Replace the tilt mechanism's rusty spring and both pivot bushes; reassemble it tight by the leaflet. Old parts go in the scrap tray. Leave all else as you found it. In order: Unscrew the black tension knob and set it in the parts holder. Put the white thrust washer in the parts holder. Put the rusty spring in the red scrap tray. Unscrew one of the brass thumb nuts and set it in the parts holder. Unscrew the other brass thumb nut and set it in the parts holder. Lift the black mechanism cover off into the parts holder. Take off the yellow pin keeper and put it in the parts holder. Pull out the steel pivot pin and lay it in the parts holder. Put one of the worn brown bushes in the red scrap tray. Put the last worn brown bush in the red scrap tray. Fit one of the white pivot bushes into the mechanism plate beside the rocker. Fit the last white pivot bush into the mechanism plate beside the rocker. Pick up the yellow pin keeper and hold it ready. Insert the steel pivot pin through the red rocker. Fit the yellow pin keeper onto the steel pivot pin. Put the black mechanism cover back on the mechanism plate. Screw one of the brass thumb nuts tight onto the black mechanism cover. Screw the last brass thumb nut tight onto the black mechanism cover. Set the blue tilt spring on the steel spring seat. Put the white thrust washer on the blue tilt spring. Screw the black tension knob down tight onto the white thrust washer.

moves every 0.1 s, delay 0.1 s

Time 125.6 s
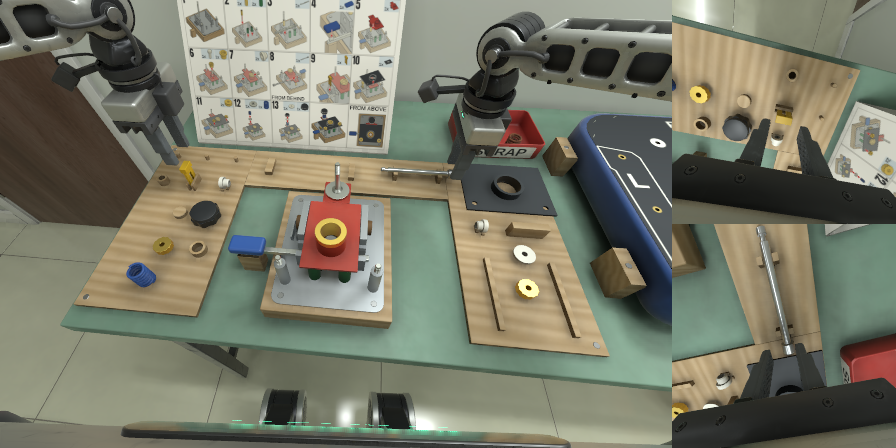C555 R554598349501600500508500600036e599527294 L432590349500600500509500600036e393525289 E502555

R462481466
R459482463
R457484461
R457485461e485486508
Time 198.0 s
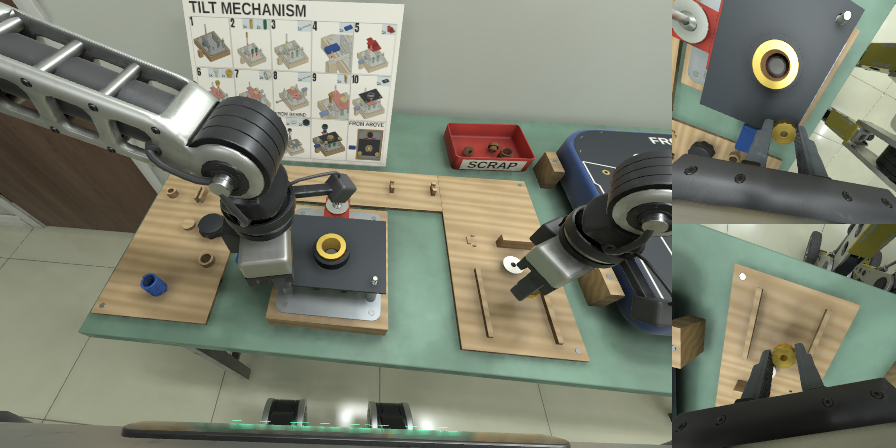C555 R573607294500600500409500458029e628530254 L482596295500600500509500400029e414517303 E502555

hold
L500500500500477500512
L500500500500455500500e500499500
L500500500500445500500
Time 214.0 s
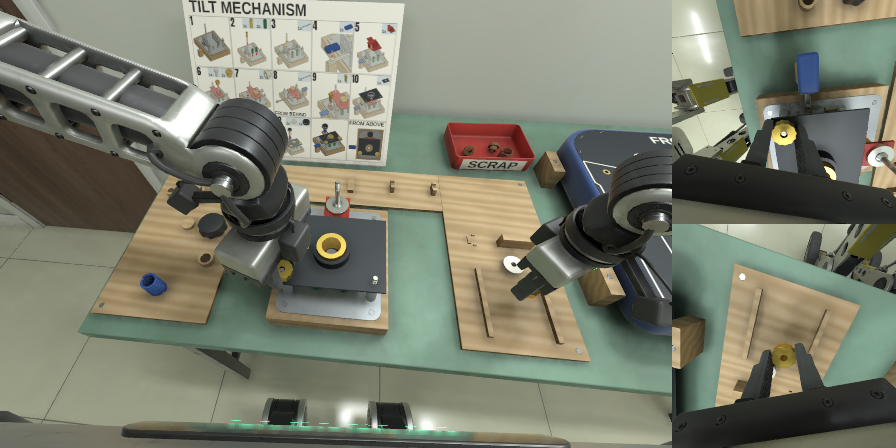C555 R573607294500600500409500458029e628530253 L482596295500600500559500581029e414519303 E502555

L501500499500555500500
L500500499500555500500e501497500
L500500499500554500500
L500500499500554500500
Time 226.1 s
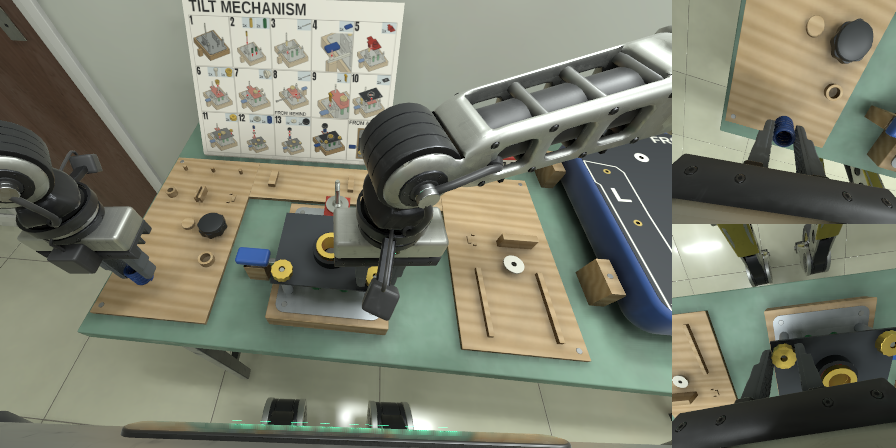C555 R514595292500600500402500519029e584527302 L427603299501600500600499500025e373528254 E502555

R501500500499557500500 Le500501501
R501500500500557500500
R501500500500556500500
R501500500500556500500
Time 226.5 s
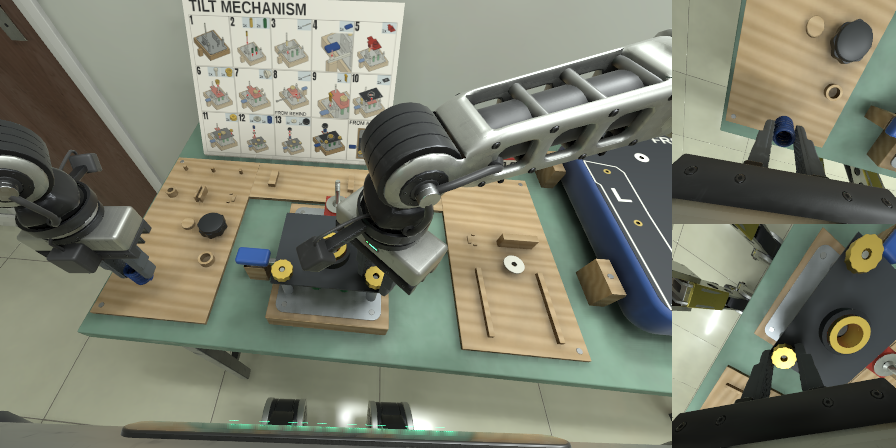C555 R514595292499600500448500586029e585528302 L427603299501600500600499500025e373528254 E502555

R501500500500557499500
R501500500499557499500
R501501500500557500500
R501501500500557500500e501502500
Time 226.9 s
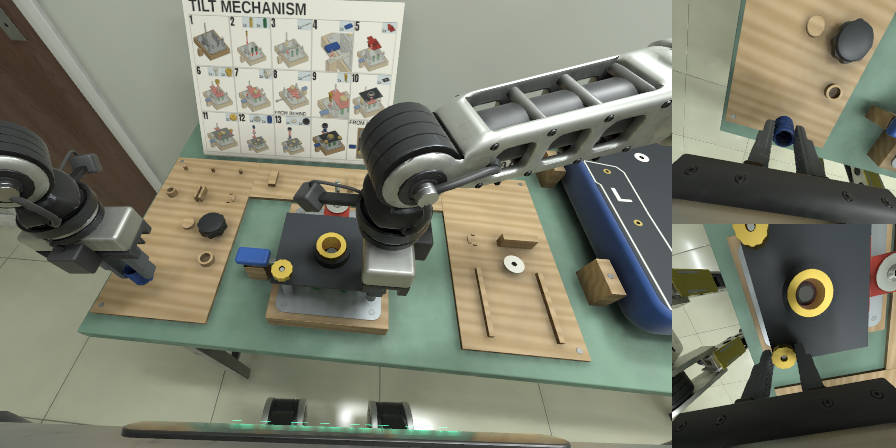C555 R514595292500600500529500596029e585530302 L427603299501600500600499500025e373528254 E502555

R501501500499557500500 Le500500501
R501501500499557500500
R501501500500557500500
R501501500500557500500
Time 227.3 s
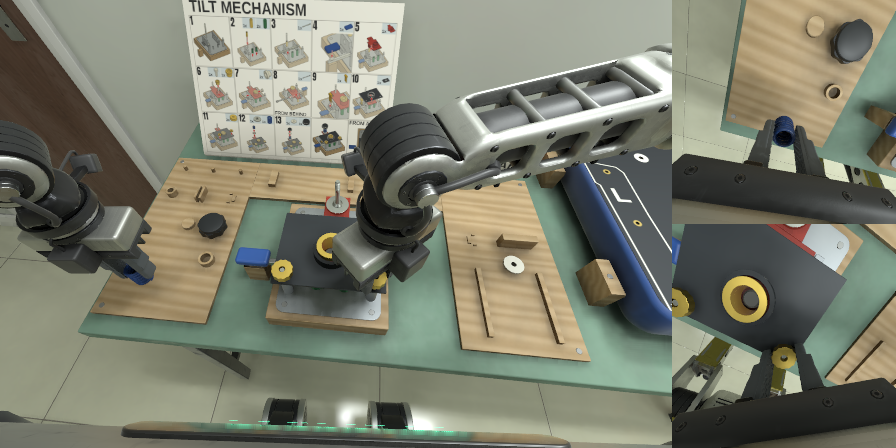C555 R514595292500600500591500542029e585531302 L427603299501600500600499500025e373528254 E502555

R501501500499557500500
R501501500499557500500
R501501500500557500500
R501501500500557500500
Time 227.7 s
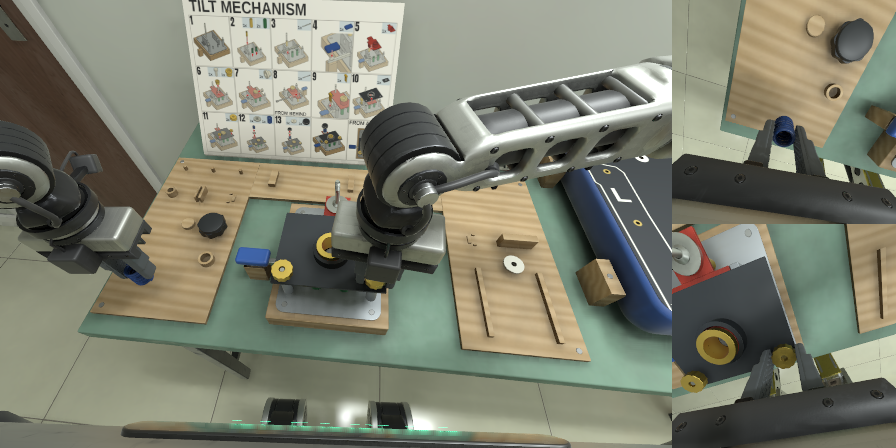C555 R514595292500600500592500461029e586535301 L427603299501600500600499500025e373528254 E502555

R500501500500557500500e500503500
R500501500500553500500
R500501500500533500500
R500501500500512500500
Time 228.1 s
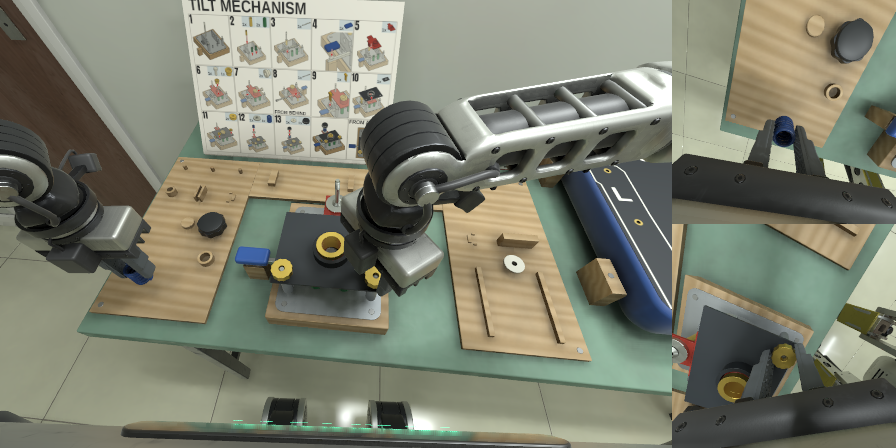C555 R514595292500600500545500411029e586536301 L427602299501600500600499500025e373528254 E502555

R500501500500502500500
hold
R500501500500496500512
R500501500500476500500
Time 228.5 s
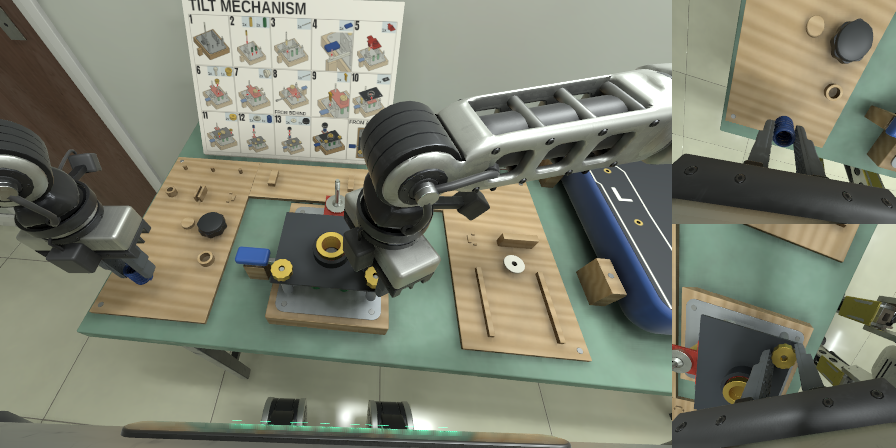C555 R514595292500600500545500411031e586536301 L427602299501600500600499500025e373528254 E502555

R500500500500455500500
R500499500500445500500
R500500500500444500500
R500500500500443500500
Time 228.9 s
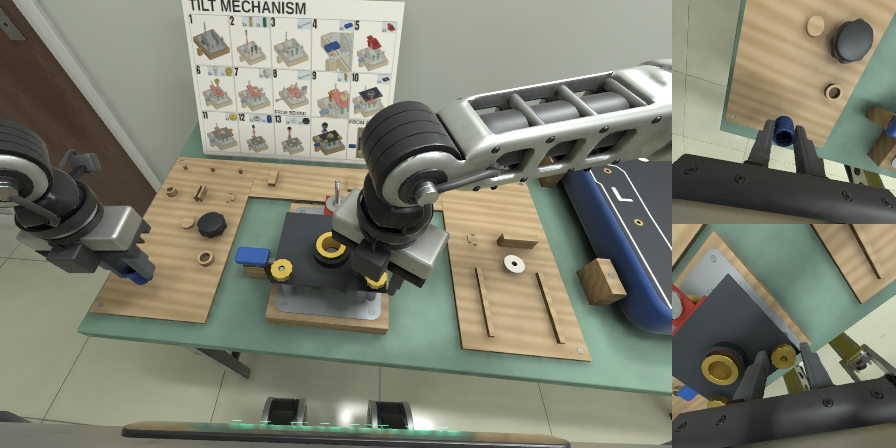C555 R514595292500600500593500464041e586534301 L427602299501600500600499500025e373528254 E502555

R500500500500443500500e499492501
R500500500500443500500
R500500500500443500500
R500500500500443500500
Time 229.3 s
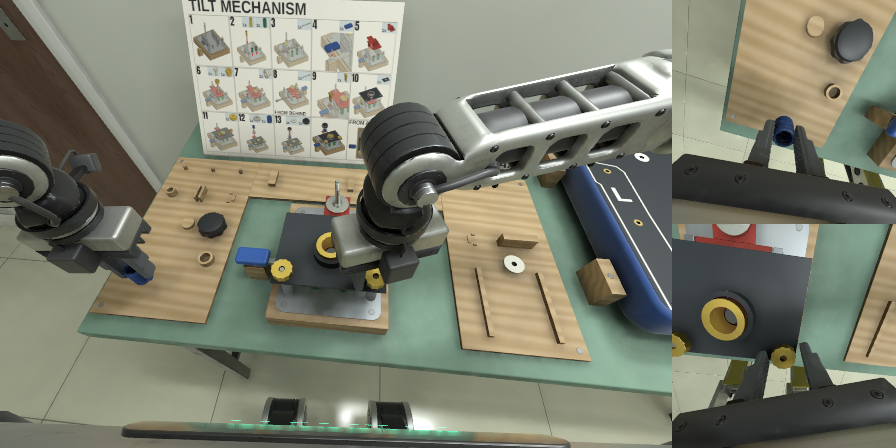C555 R514595292500600500589500545041e585532302 L427603299501600500600499500025e373528254 E502555

R500500500500444500500
R500500500500444501500e500492500
R500500500500443501500
R500500500500443500500
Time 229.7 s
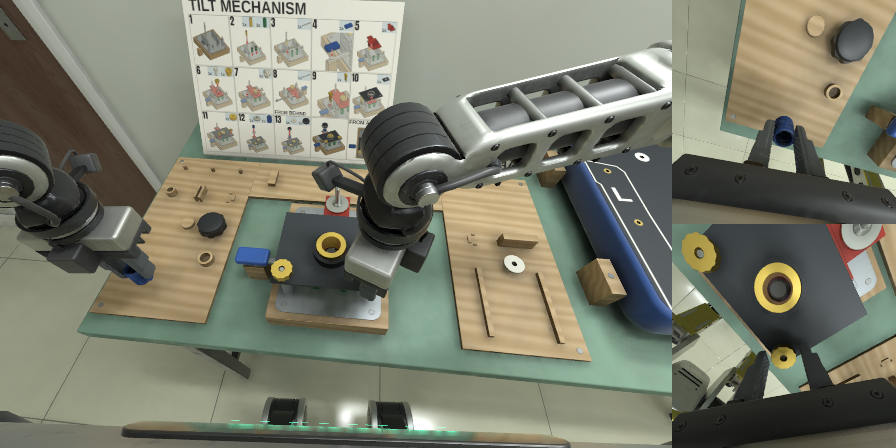C555 R514595292500600500526500596041e585529302 L427602299501600500600499500025e373528254 E502555

R500500500500443500500
R500500500500443500500
R500500500500443500500
R500500500500443500500
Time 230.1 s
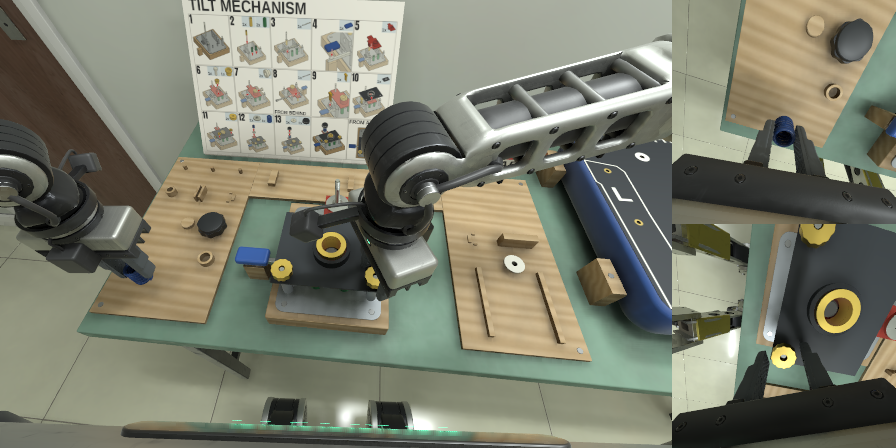C555 R514595292500600500446500584041e585528302 L427602299501600500600499500025e373528254 E502555

R500500500500444500500e499494501
R500500500500444500500 Le500499500
R500500500500443500500
R500500500500443500500e499495500
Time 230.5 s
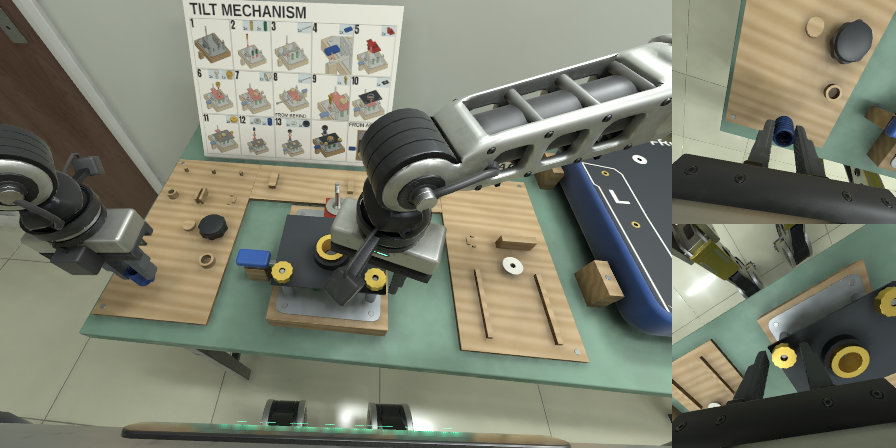C555 R514596292500600500401500516041e584527302 L427603298501600500600499500025e373528254 E502555

R500499500500443500500
R500500500500443500500
R500500500500444500500
R500500500500444500500
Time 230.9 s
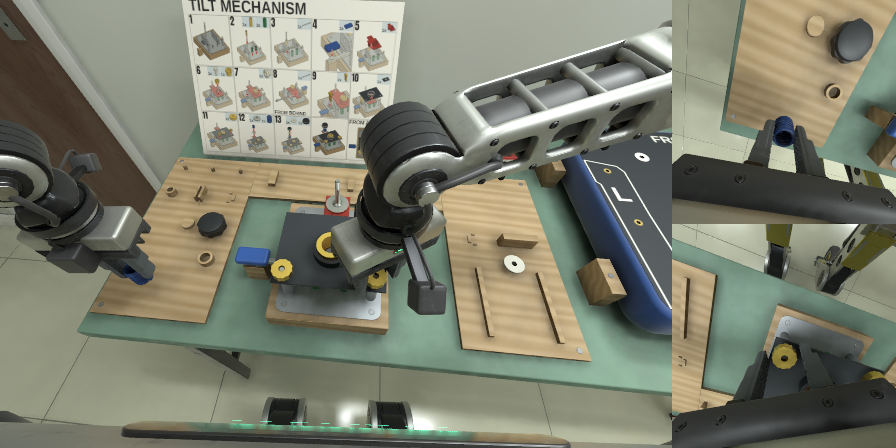C555 R514595292500600500422500438041e584525302 L427602299501600500600499500025e373528254 E502555

R500500500500451500460
R500500500500489500500e499496500
R500500500500531500500
R500500500500553500500
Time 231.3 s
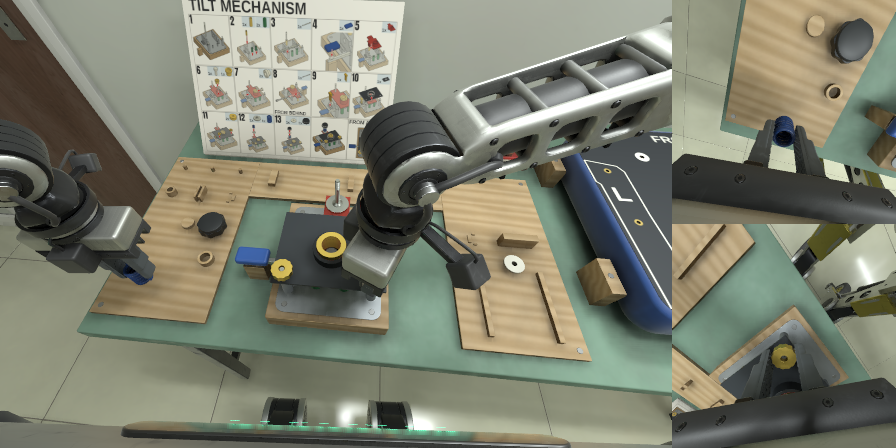C555 R514595292500600500435500424029e584524302 L427602299501600500600499500025e373528254 E502555

R500500500500557500500
R500500501500557500500
R500500501500557500500
R501500501500557500500
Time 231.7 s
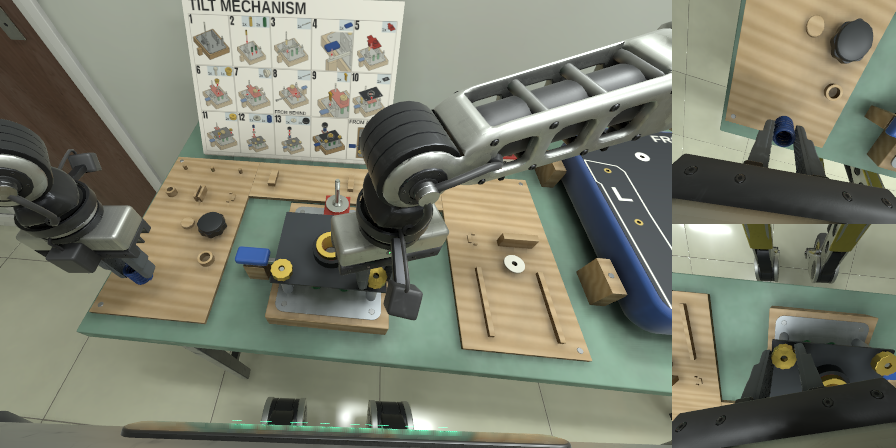C555 R514595292500600500400500498029e584526302 L427602299501600500600499500025e373528254 E502555

R501500501500557500500e501502500
R501500501500557500500 Le500499501
R501500501500557500500e500502500
R501500501500557499500
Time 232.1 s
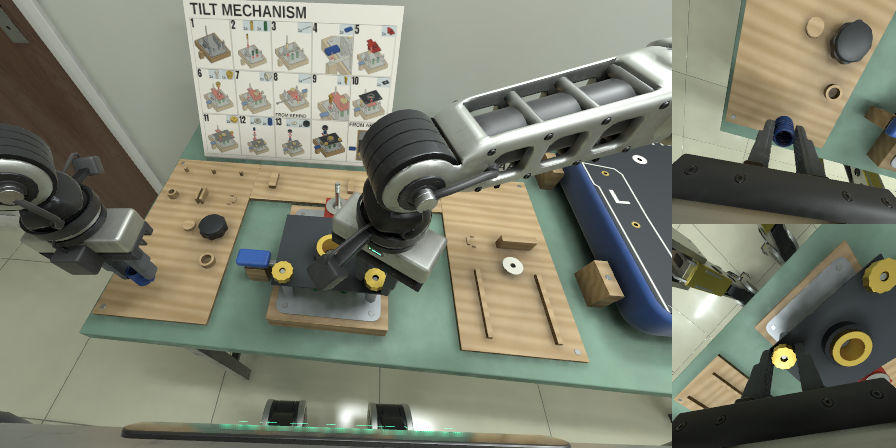C555 R514596292500600500432500573029e585529302 L427603299501600500600499500025e373528254 E502555

R501500500500557500500
R501500500500557500500
R501500500500557499500e500502501
R501500500500557499500
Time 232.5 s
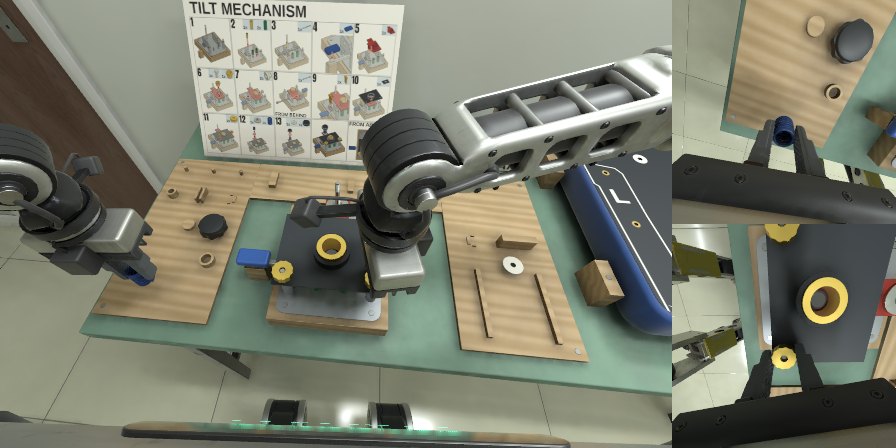C555 R514596292500600500509500600029e585530302 L427603299501600500600499500025e373528254 E502555

R501500500499557500500
R501500500499557500500
R501500500500556500500
R501500500500556500500e500504499
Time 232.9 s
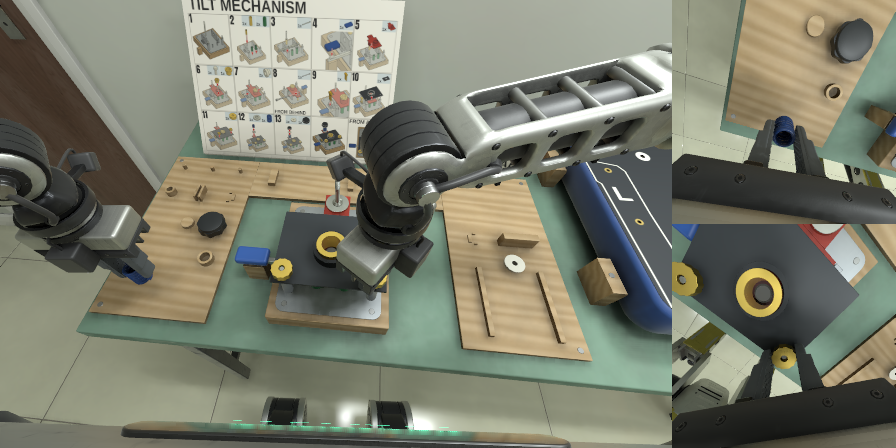C555 R514595292500600500580500560029e585531302 L427602299501600500600499500025e373528254 E502555

R501500500499557500500
R501500500499557500500e500504499
R501500500499557500500
R501500500500557500500
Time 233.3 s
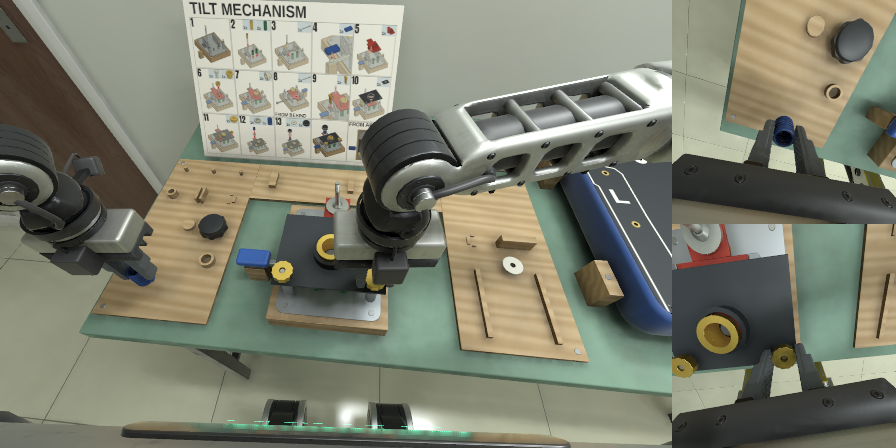C555 R514596292500600500598500481029e586535301 L427604299501600500600499500025e373529254 E502555

R501500500500557500500e500505499
R500500500500557500500
R500500500500553500500
R500500500500533500500
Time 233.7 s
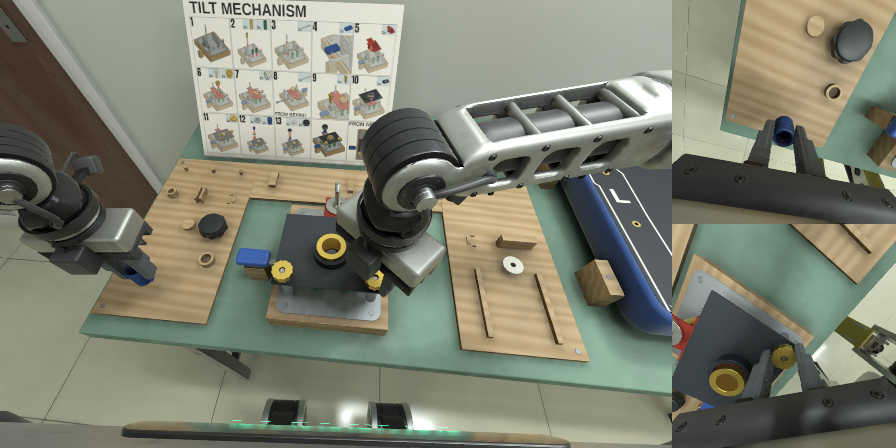C555 R514596292500600500553500415029e586538301 L427604299501600500600499500025e373529254 E502555

R500500500500512500500
hold
hold
R500500500500477500512e499495501
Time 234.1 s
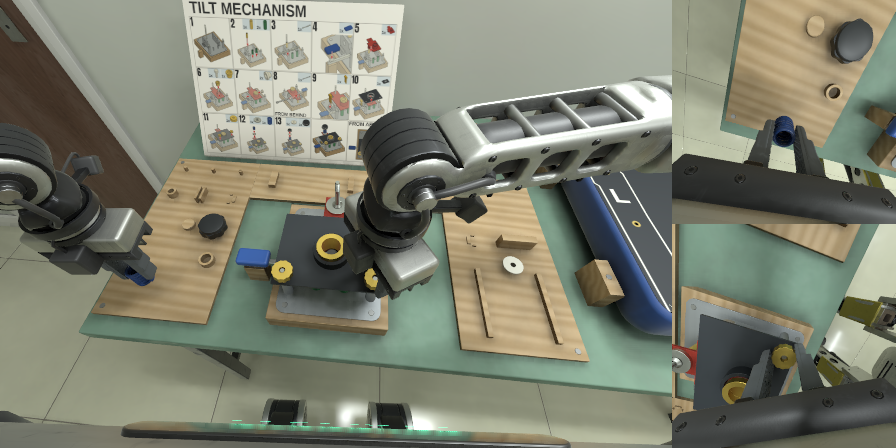C555 R514596292500600500544500410029e586538301 L427604299501600500600499500025e373529254 E502555

R500500500500454500500
R500500500500444500500
R500500500500443500500
R500501500500443500500e500493501
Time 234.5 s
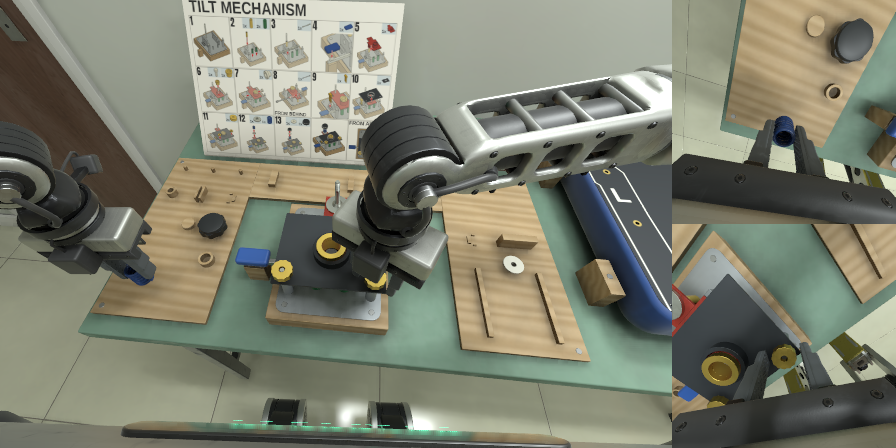C555 R514596292500600500593500464041e586535301 L427603299501600500600499500025e373528254 E502555

R500500500500443500500
R500500500500443500500
R500500499500443500500
R500500500500444500500
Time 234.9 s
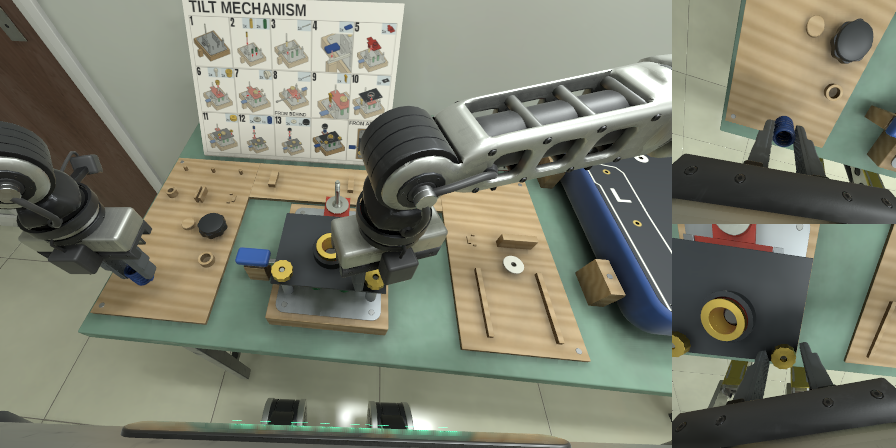C555 R514596292500600500589500545041e585533302 L427603299501600500600499500025e373528254 E502555

R500500500500444500500e499493501
R500500500500443500500
R500500500500443500500
R500499500500443501500
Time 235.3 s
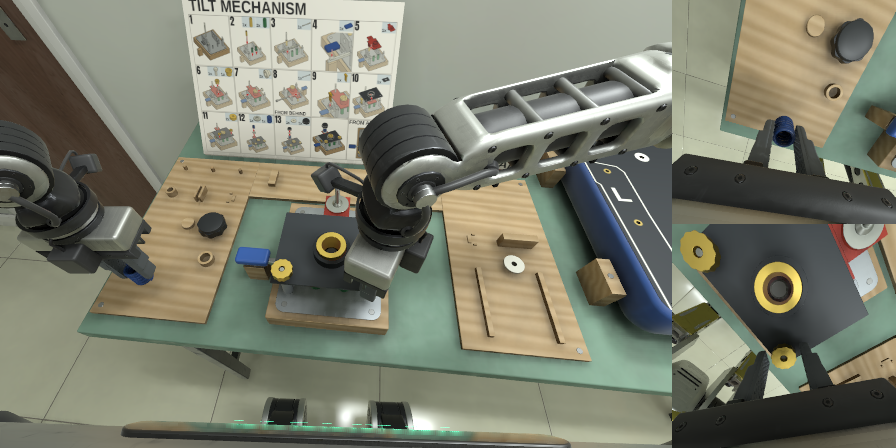C555 R514596292500600500526500596041e585530302 L427603299501600500600499500025e373528254 E502555

R500500500500443501500
R500500500500443500500e498494500
R500500500500444500500
R500500500500444500500
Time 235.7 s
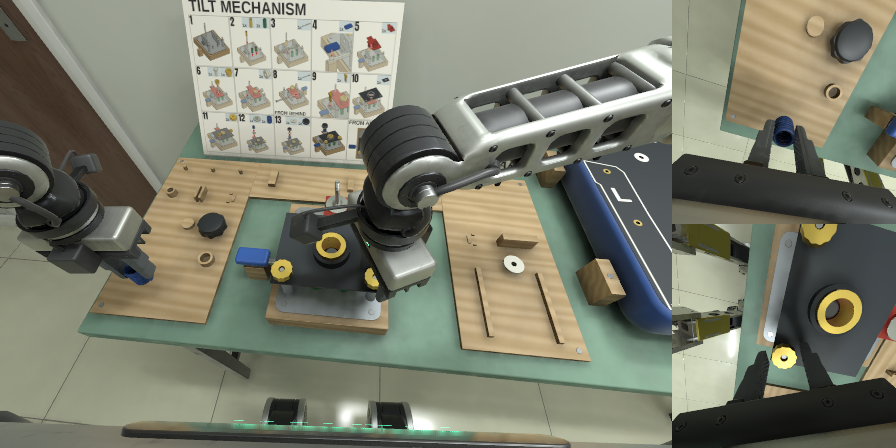C555 R514596292500600500446500584041e585528302 L427603299501600500600499500025e373528254 E502555

R501500500500443500500
R500500500500443500500
R500500500500443500500e499494500
R500500500500443500500 Le500500500
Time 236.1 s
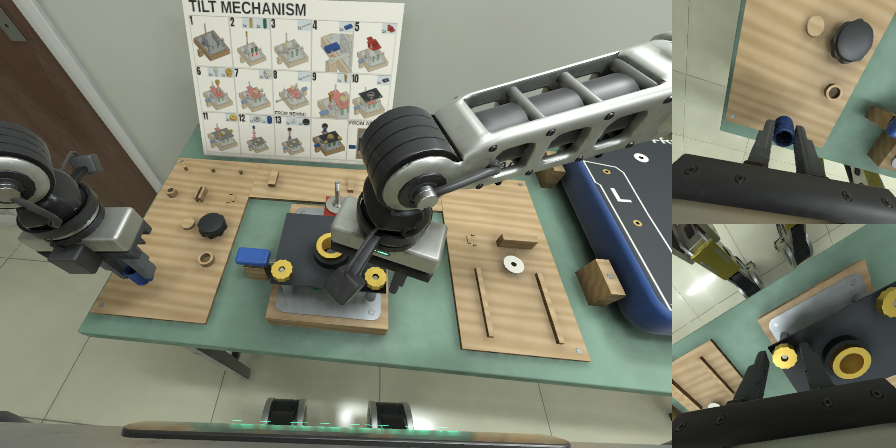C555 R514595292500600500401500516041e584526302 L427602299501600500600499500025e373528254 E502555

R500499500500443500500 L500499500
R500500500500444500500
R500502500500444500500
R500500500500443500500
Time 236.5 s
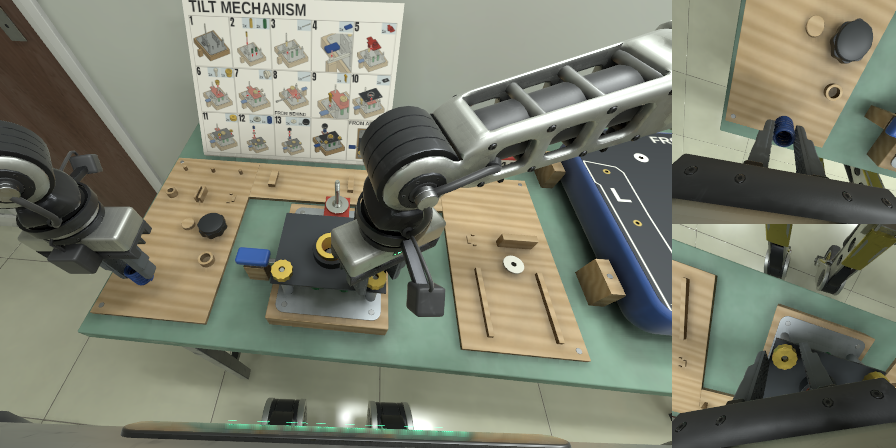C555 R514596292500600500422500438041e584525302 L427603299501600500600499500025e373528254 E502555

R500499500500451500460
R500500500500490500500
R500500501500531500500
R500500501500552500500e500500500
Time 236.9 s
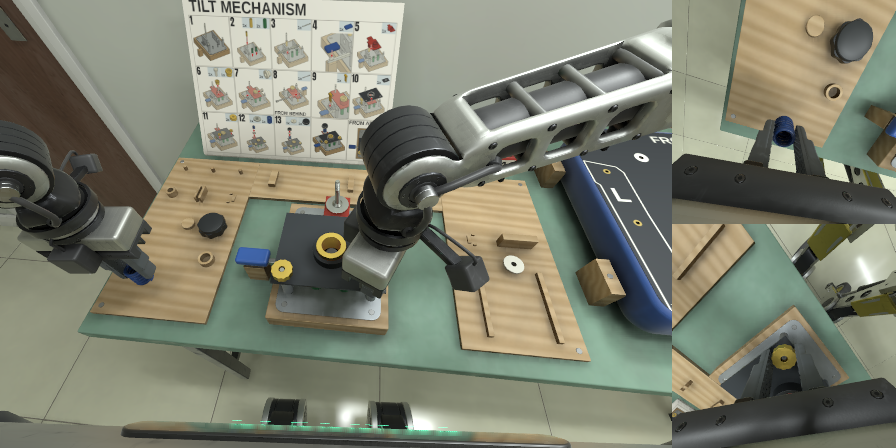C555 R514596292500600500435500424029e584525302 L427603299501600500600499500025e373528254 E502555

R500500501500557500500
R500500501500558500500
R500500501500557500500
R500500501500557500500
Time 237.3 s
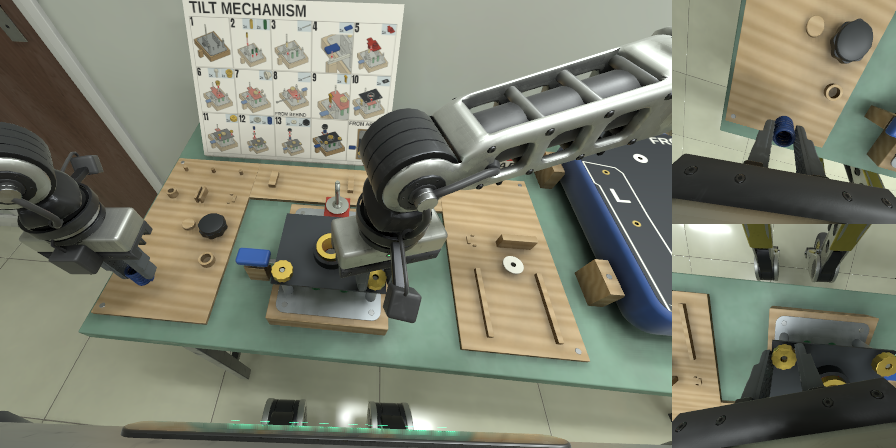C555 R514596292500600500400500498029e584527302 L427603299501600500600499500025e373528254 E502555

R501500501500557500500
R501500501500557500500e501503499
R501500501500557500500 Le500501500
R501500501500557500500
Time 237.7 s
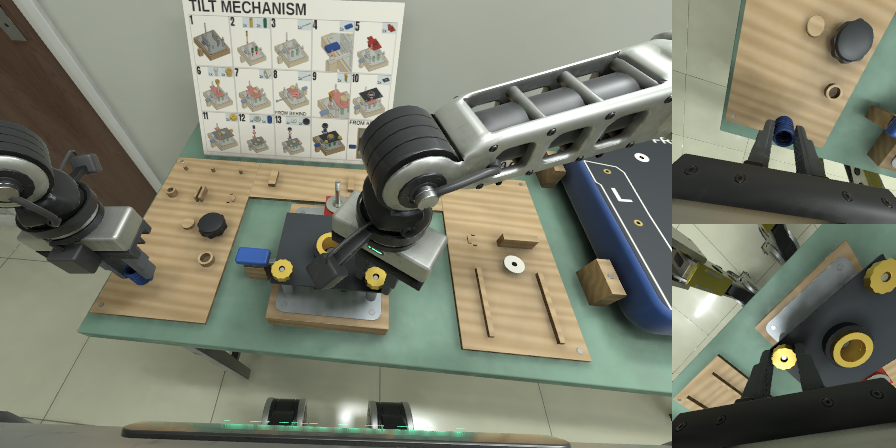C555 R514595292500600500431500573029e585527302 L427602298501600500600499500025e373528254 E502555

R501500501500557500500
R501500501500557500500
R501500500500557500500
R501500500500557500500e502502500
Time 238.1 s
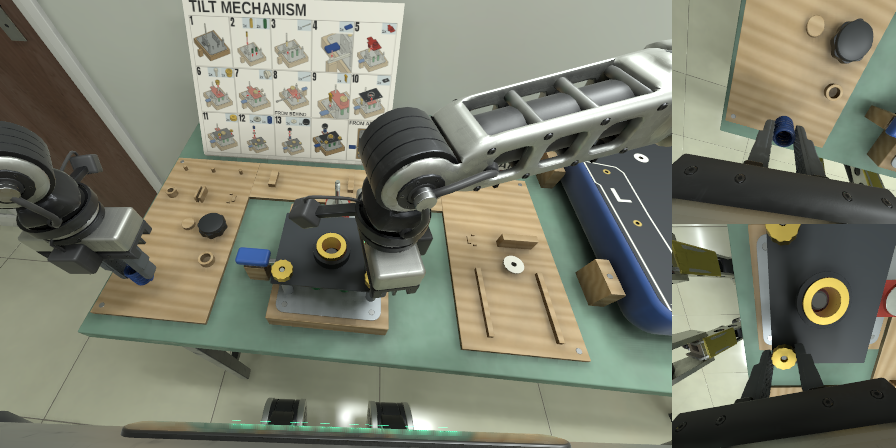C555 R514596292500600500508500600029e585530302 L427603299501600500600499500025e373528254 E502555

R501500500499557500500
R501500500499557500500
R501500500500557500500
R501500500500557500500
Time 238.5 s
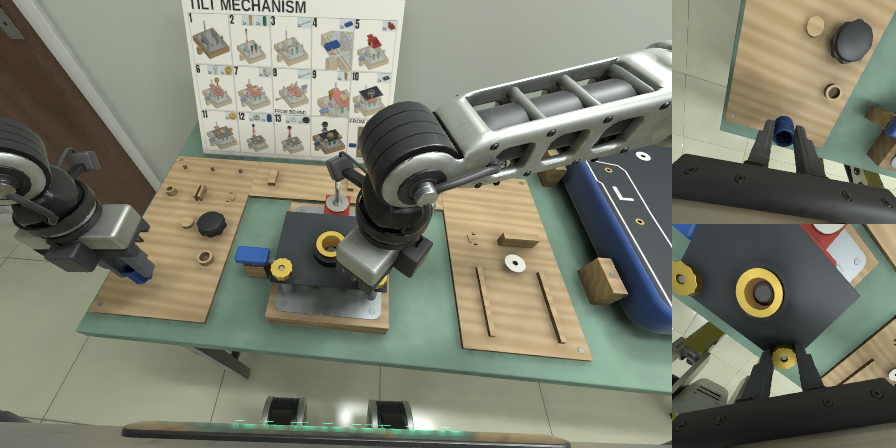C555 R514595292500600500580500561029e585531302 L427602299501600500600499500025e373528254 E502555

R501500500500557500500
R501500499500557500500
R501500499500557500500e501504499
R501500499500557500500
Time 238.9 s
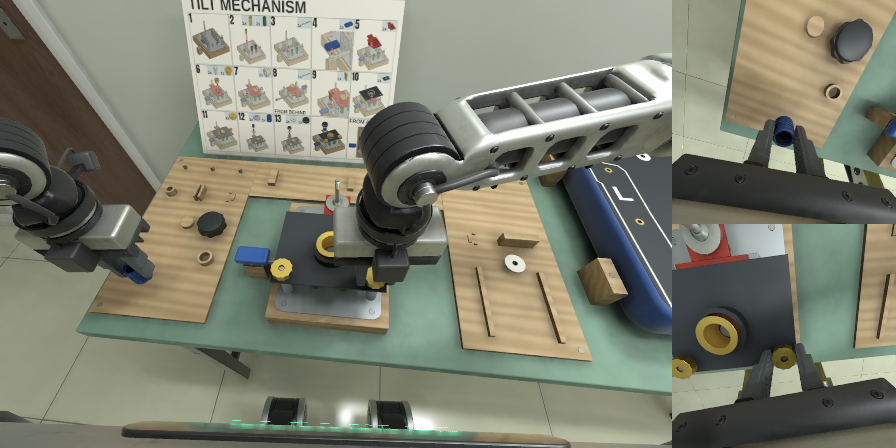C555 R514595292500600500598500481029e585534301 L427602298501600500600499500025e373528254 E502555

R500500499500557500500
R500500499500557500500
R500500500500553500500e501503500
R500500500500533500500
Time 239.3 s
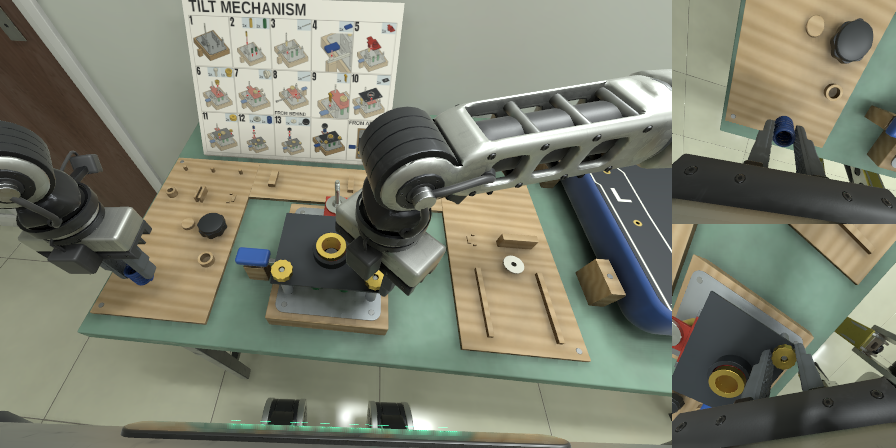C555 R514596292500600500553500415029e586536301 L427603299501600500600499500025e373528254 E502555

R500500500500512500500
hold
hold
R500500500500477500512
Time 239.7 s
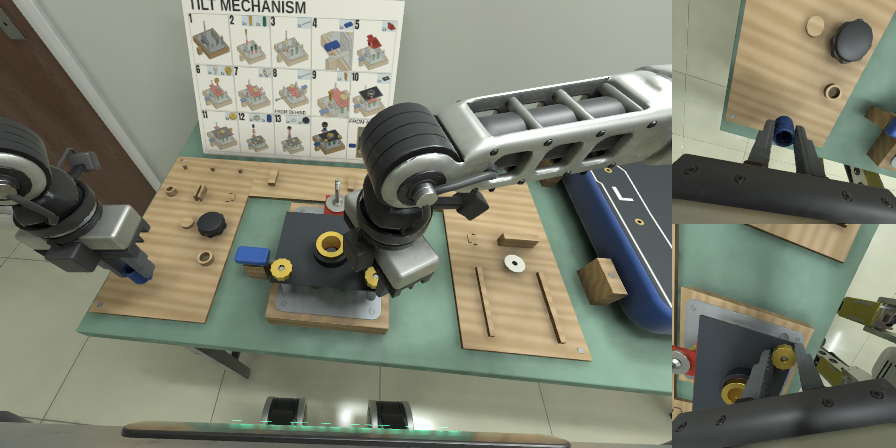C555 R514595292500600500544500410029e586536301 L427602299501600500600499500025e373528254 E502555

R500500500500454500500
R500500500500444500500
R500500500500443500500
R500500500500443500500e500491501
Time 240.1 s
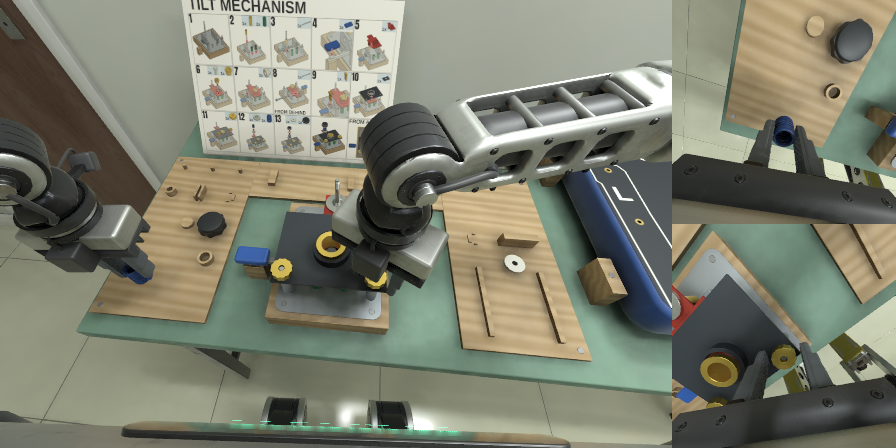C555 R514595292500600500593500464041e585534301 L427602299501600500600499500025e373528254 E502555

R500500500500443500500
R500500500500443500500
R500500500500443500500
R500500500500444500500
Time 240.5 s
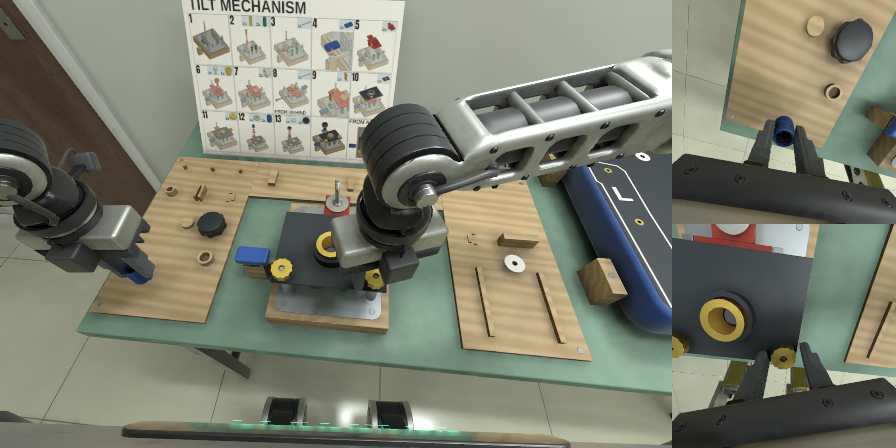C555 R514595292500600500589500545041e585532302 L427602299501600500600499500025e373528254 E502555

R500500499500444500500e500492501
R500500499499443500500 Le501498502
R500500500500443500500
R500500501500443501500
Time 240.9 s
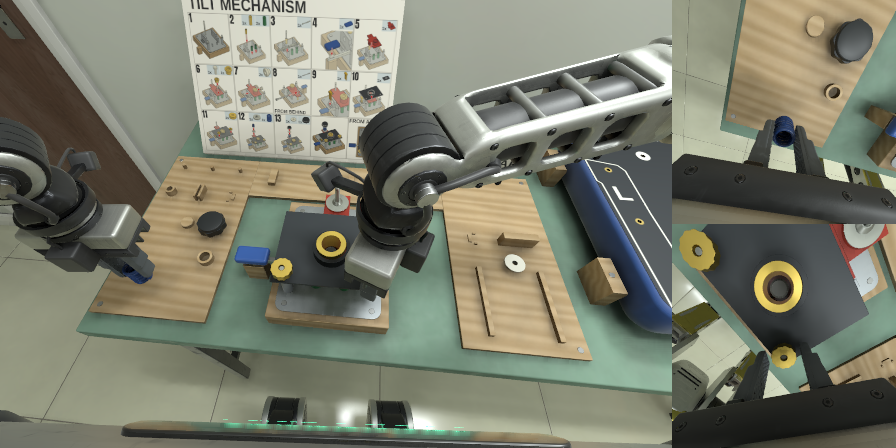C555 R514596292500600500526500596041e585529302 L427603299501600500600499500025e373528254 E502555

R500501500500443500500
R500500500500444500500
R500500500500444500500
R500499501500443500500
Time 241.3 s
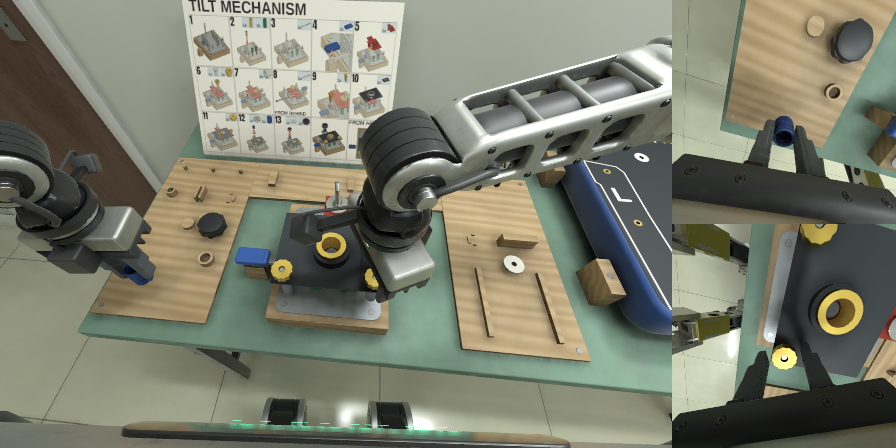C555 R514596292500600500446500584041e585528302 L427603299501600500600499500025e373528254 E502555

R500499500500443500500
R500500500500443500500
R500500500500443500500e499495500
R500500500500443500500 Le501499500
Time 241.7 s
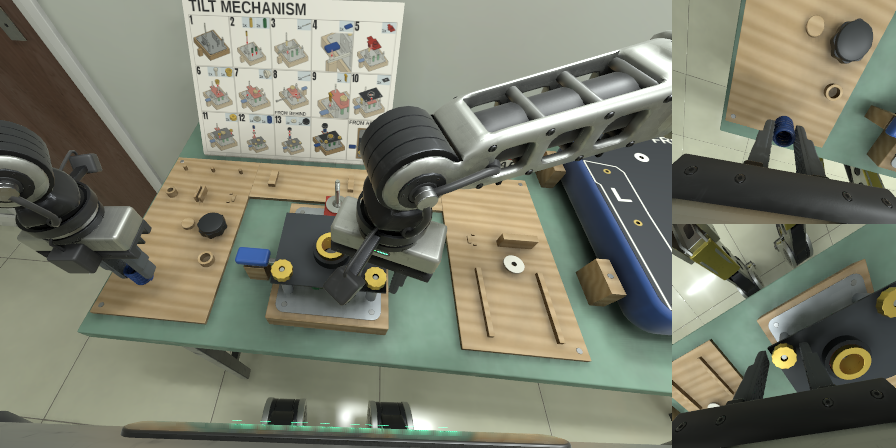C555 R514595292500600500401500516041e584526302 L427602299501600500600499500025e373528254 E502555

R500500500500443500500
R500500500500444500500
R500501500500444500500
R500500500500443500500
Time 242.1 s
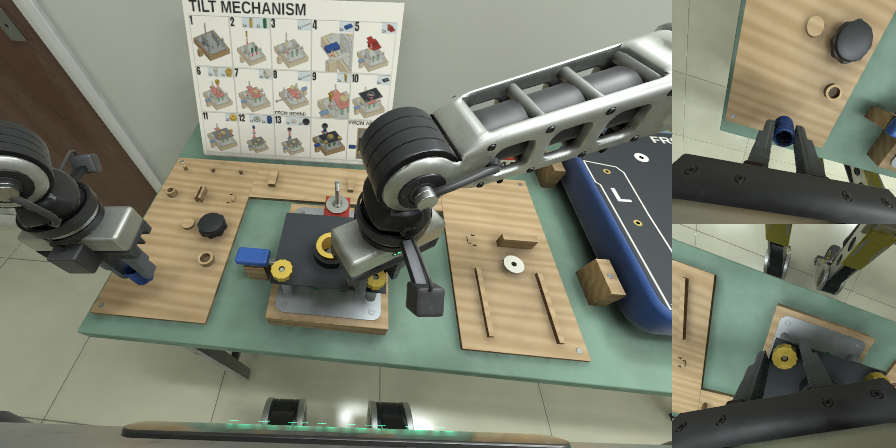C555 R514596292500600500422500438041e584525302 L427603299501600500600499500025e373528254 E502555

R500500500500450500460
R500500500500489500500
R500500500500531500500e500499500
R500500500500552500500
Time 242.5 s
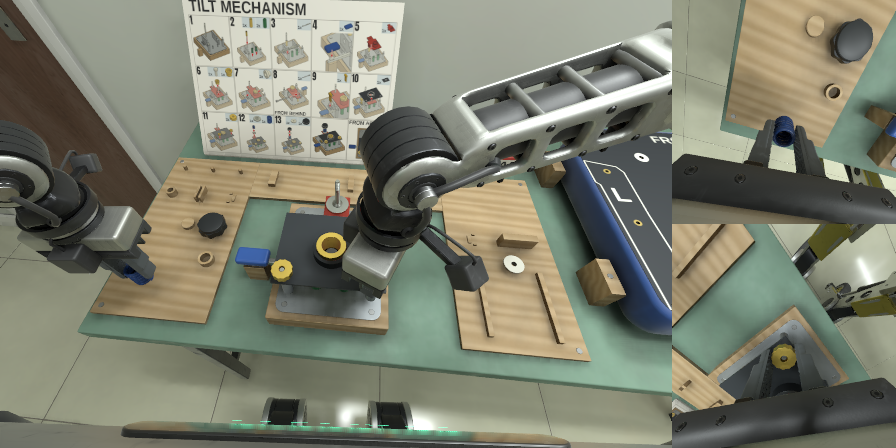C555 R514596292500600500435500424029e584525302 L427603299501600500600499500025e373528254 E502555

R500500500500556500500
R501500500500556500500
R501500500500556500500
R501500500500557500500e500500500
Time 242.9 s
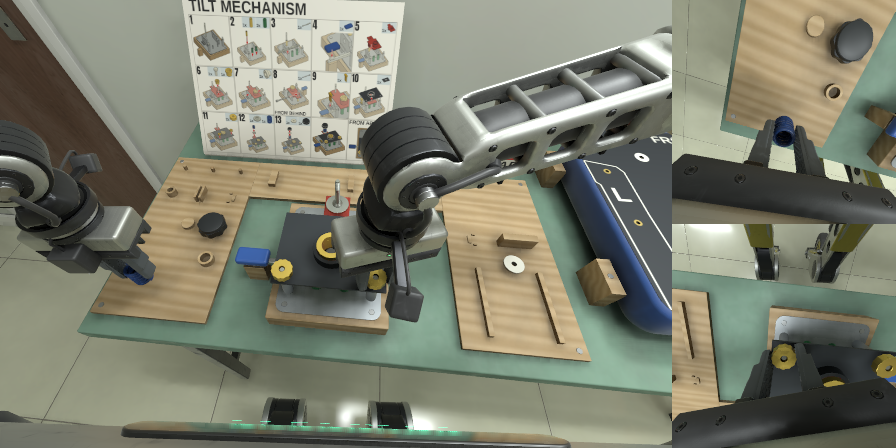C555 R514596292500600500400500496029e584527302 L427603299501600500600499500025e373528254 E502555

R501500500500557500500 Le500500501
R501500500499556500500
R501500500499556500500
R501500500500556500500
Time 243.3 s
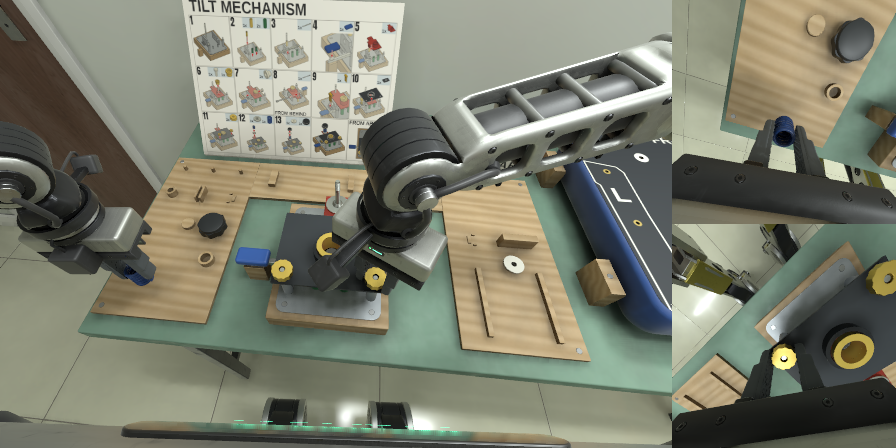C555 R514596292499600500430500571029e585528302 L427603299501600500600499500025e373528254 E502555

R501500500500556499500e500502501
R501500500500556499500
R501500500500556500500
R501500500499556500500
